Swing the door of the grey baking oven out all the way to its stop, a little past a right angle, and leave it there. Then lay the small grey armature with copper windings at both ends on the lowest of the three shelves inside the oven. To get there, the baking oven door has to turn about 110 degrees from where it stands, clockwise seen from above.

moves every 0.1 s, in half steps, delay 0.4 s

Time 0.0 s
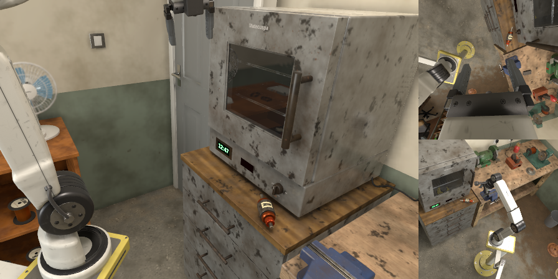C527 R492520405505595531593485532068

hold
R506504506506500500500
R516508516514502498500
R534514532526506498500
R551522547540512497500
R565526555548518497500
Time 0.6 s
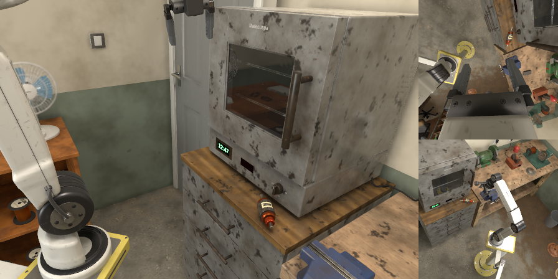C527 R492520405505595531593485532068

R571526555554524495500
R575528549554530495500
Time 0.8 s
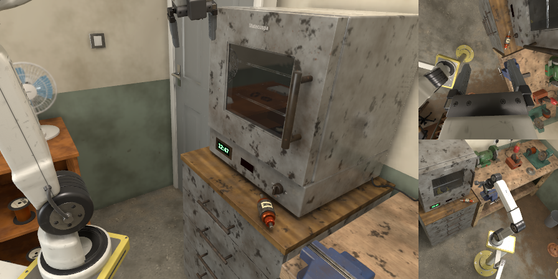C527 R494521408506592538594482530068

R575528543552534497500
R572528537548538497500
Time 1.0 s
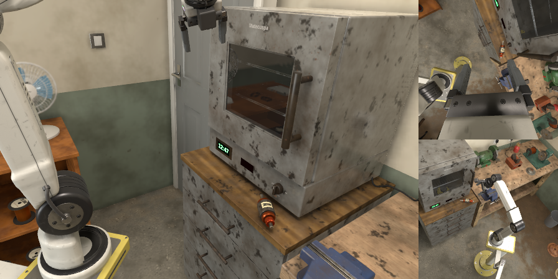C527 R501524413509585552595477522068

R570528529546542499500
R566528521542546499500
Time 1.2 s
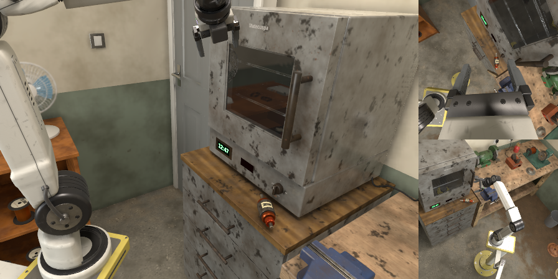C527 R507526418514576563596473512068

R562530511536550500500
R552530501530552502500
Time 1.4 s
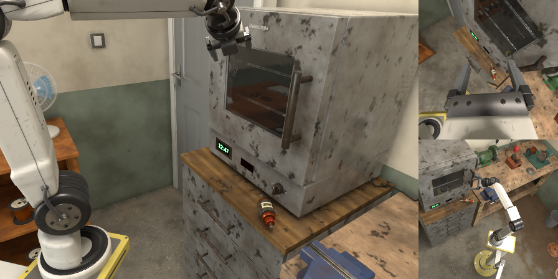C527 R515529423523562575596471494068

R544530491522550504500
R536530482516552506500
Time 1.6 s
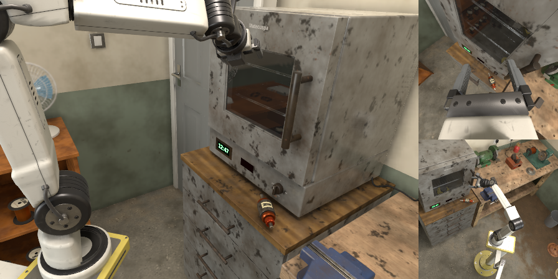C527 R523532426536549580593473475068

R530532474514556510500
R528532470510556512495
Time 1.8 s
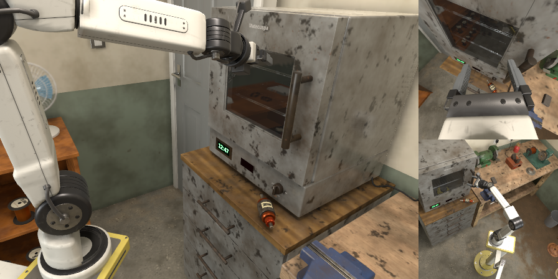C527 R531536427554536576584480450068

R532532472506552514500
R536532478504550516493
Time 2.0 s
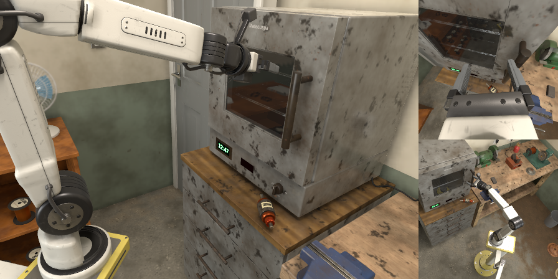C527 R535539426567532567573486434068

R550538487500546518500
R562546495498540520493
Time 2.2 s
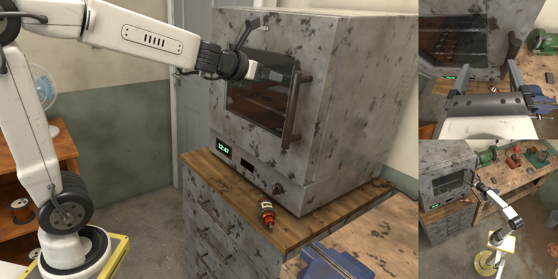C527 R538542424576532557562491422068

R564546501498530516500
R558538503498518510497
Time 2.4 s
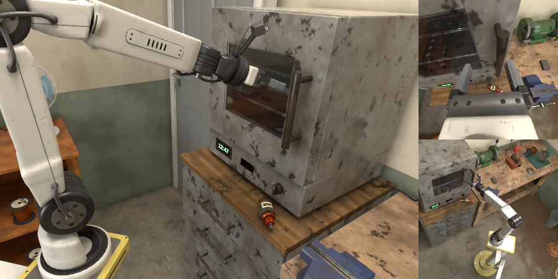C527 R542546420585536538542497409056

R542524503500508506500
R524512502
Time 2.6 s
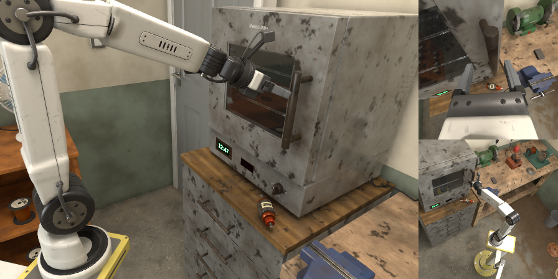C527 R548551419588542524527499404049

R510504502
hold
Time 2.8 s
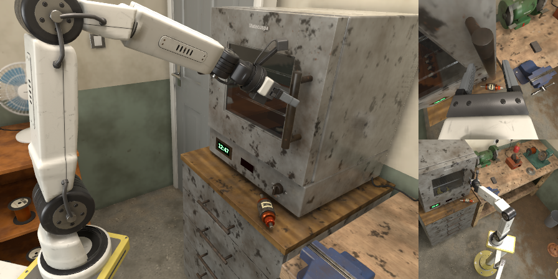C527 R555556419587547515517500401046

hold
hold
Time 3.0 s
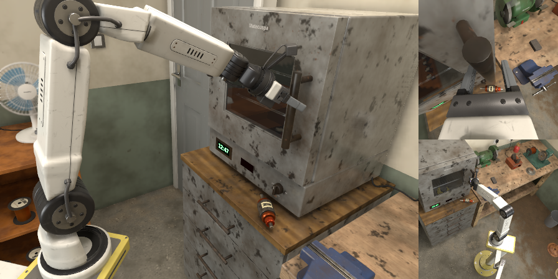C527 R559558419586549513515500401046

hold
R500498502500500500488
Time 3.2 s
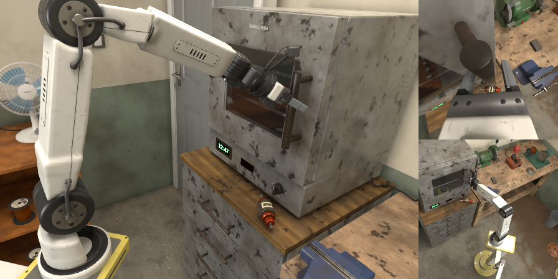C527 R559558420586549513515500401046

R498498502500500500460
R498498502500500500460
R500498500500500500475
hold
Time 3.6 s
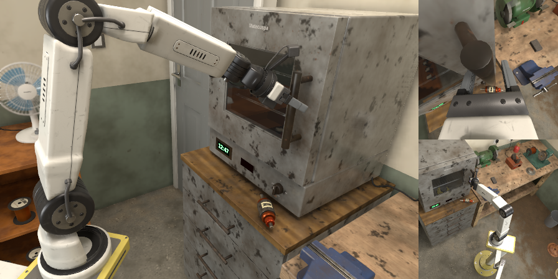C527 R559558420586549513515500401046

R498498502500500500500
R494498500500504500500
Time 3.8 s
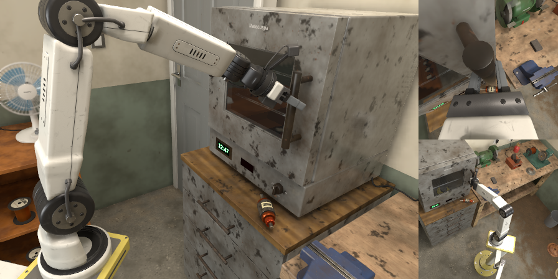C527 R559558420586549513515500401025

R486498496500508502500
R470500488500516504500
R452500479500522508500
R436500473500530510500
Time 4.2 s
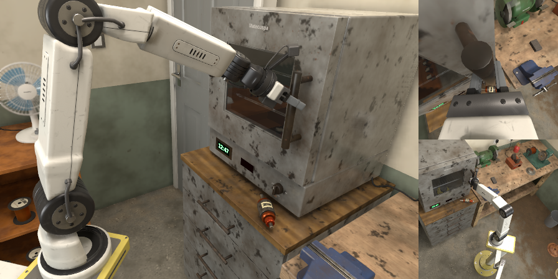C527 R559558420586549513515500401021

R424500473500534510500
R414500473502536510500
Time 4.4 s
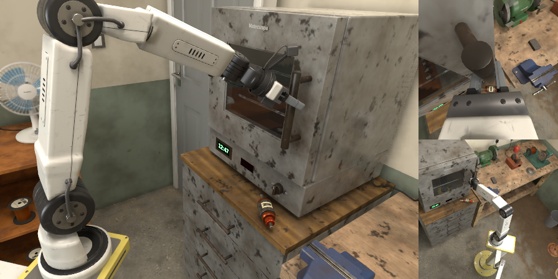C527 R558558419587549510512500401022

R406500475502536508500
R398500479502536506500
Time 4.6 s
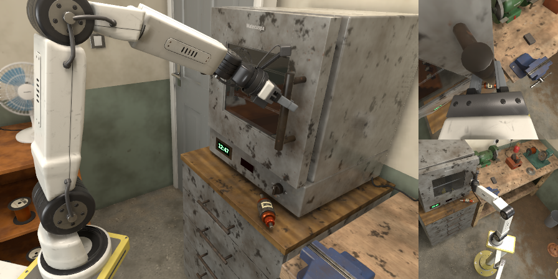C527 R553558416586551503503500400022

R394500483502534504500
R392500491502530502500
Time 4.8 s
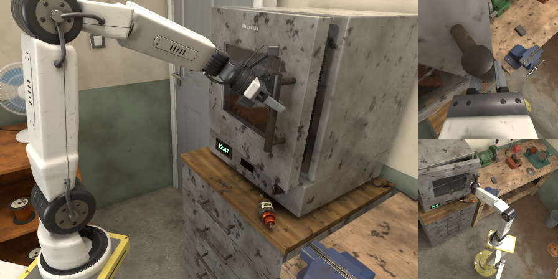C527 R544558413584554492490500400022

R392500495502528502500
R392500503502524502500
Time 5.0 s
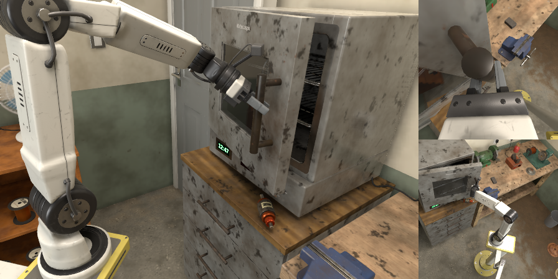C527 R534559409581556481477500403021

R392500509502518502500
R392500515502512502500
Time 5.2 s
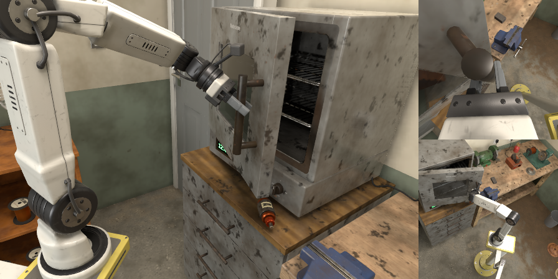C527 R523559407578557472466500406021

R394500521500506502500
R396500527
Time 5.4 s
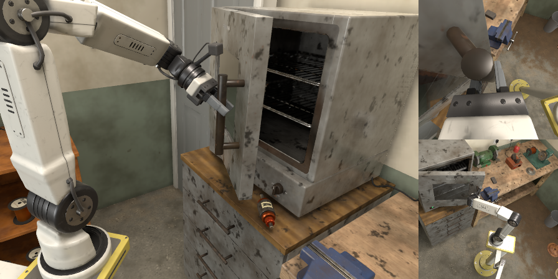C527 R514559406575557466459500409021

R398500533502494500500
R401500539500490502500
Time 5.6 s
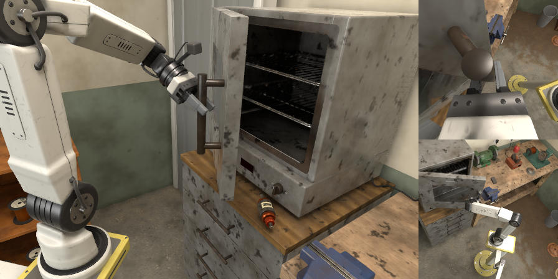C527 R500559406571557459450500413021

R403500543500486502500
R405498549500482502500
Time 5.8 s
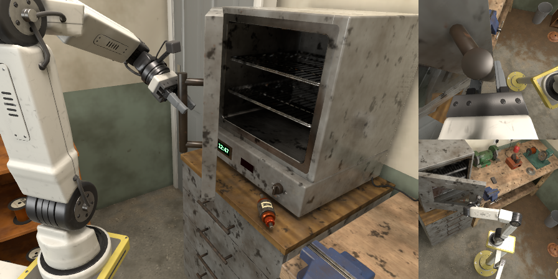C527 R488559408570557457447500415022

R407498555500480502500
R409498561500476502500
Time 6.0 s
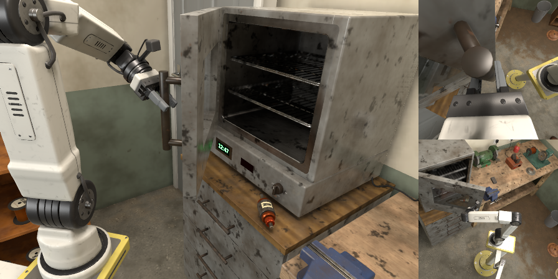C527 R477559411570557457448500414022

R413498567502472502500
R417498571500472502500
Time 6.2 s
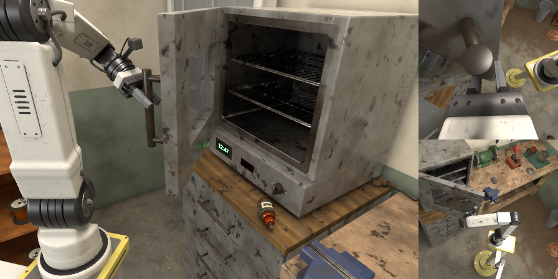C527 R469559414572557460451500413022

R421498575500472502500
R425498581500472500500
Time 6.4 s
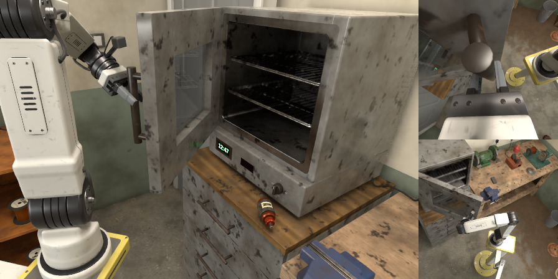C527 R457559420575557465457500410022

R429498587500472500500
R435498591500472502500
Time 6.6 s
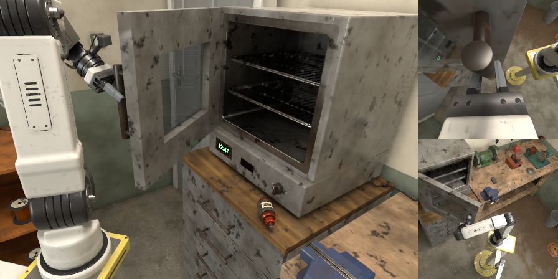C527 R447559426577557472466500406022

R441498595500474502500
R447498597500476502500
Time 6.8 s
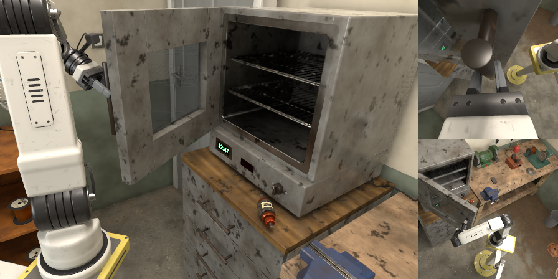C527 R440559432579557477472500404022

R451498599500478500500
R455498601500478500500
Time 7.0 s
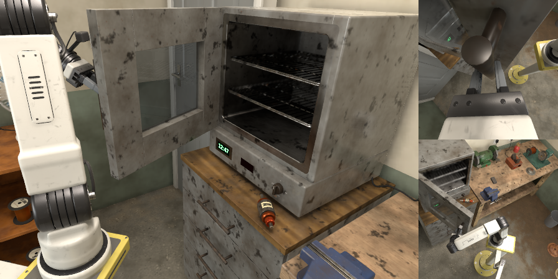C527 R431559439581557483479500402022

R461498603500478500500
R467498600500478500500
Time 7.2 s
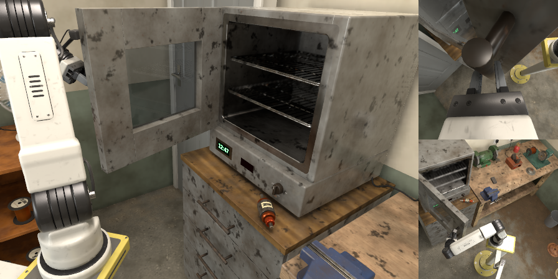C527 R421559451581557491489500401022

R473498592500480500500
R481500572500484500500
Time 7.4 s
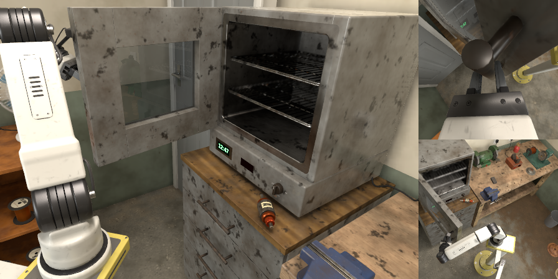C527 R415559461582557496496500400022

R491500548500486500500
R498500526
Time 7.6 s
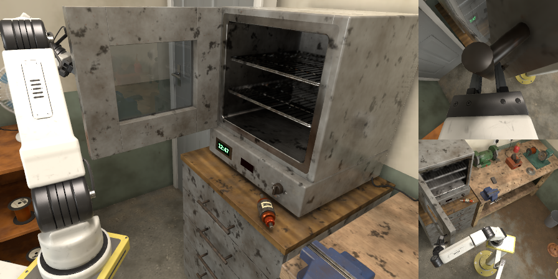C527 R410559471582557502503500400021

hold
hold
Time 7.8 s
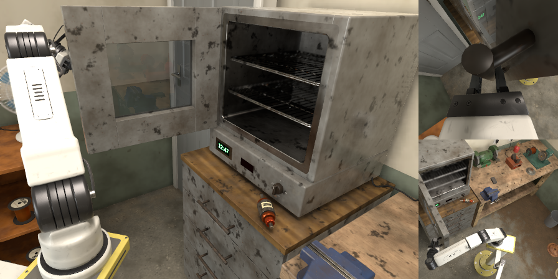C527 R406559480582557506508500400022

hold
R504500504500496500520
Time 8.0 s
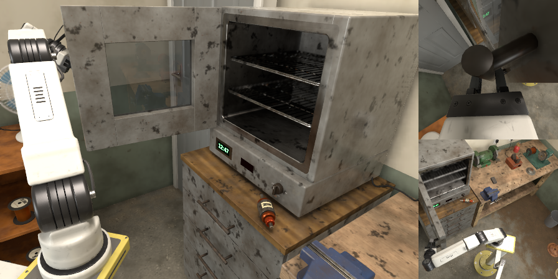C527 R405559483582557509511500401022

hold
hold
R502500500
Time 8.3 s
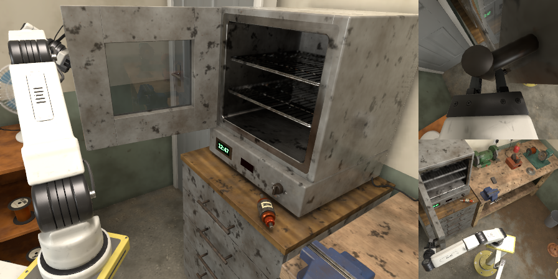C527 R405559484581557510512500401022

R494500498
R480500494500496500500
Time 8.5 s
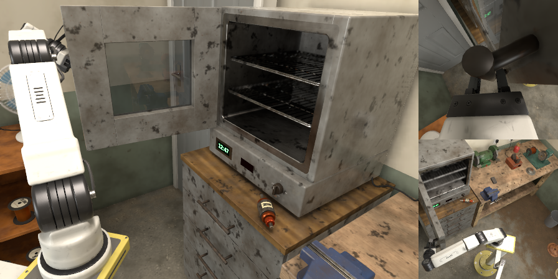C527 R405559484581557510512500401025

R460504485500492502500
R442506475498486502497
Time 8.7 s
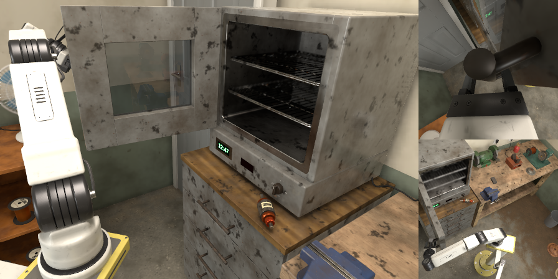C527 R406559485581557511513500401042

R437510459498480502500
R443514441500478502500
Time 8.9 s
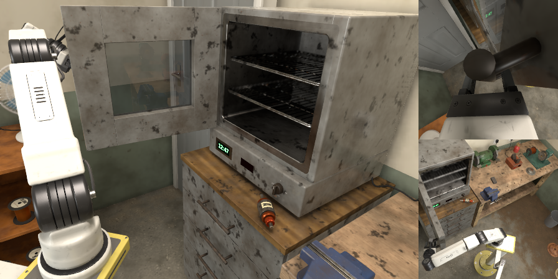C527 R405558484581557511513500401042

R459520429500478502500
R479524424498478502500
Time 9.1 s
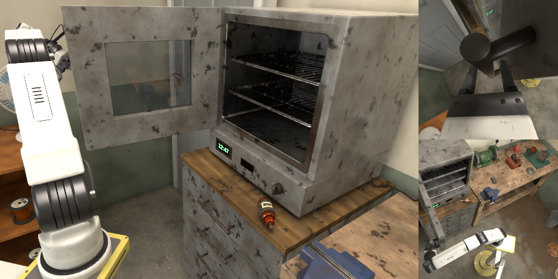C527 R401559483581558513516500401042

R499524424498476502500
R517526424500476502500
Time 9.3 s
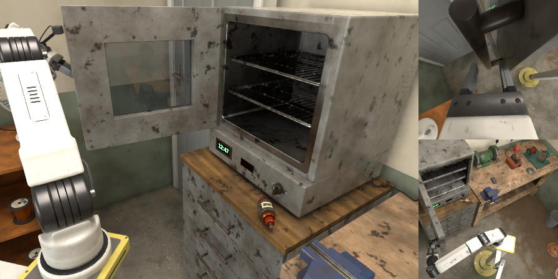C527 R394560479579558519523499403039

R533528428498474502500
R549528439498472502500
